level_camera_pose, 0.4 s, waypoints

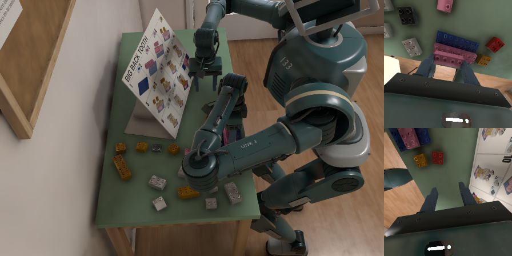R 23 867 945, 1 100 0, -100 1 -2, 51. L 100 898 759, -1 100 -1, -6 0 100, 62. Base. Camera 1694, -2 76 65, 100 3 0
R506717486501600500400501498051 L525724440499600499494500600062 B500500500

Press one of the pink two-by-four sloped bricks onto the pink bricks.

R506717486501600500400501497051 L535732446499600500497500600051
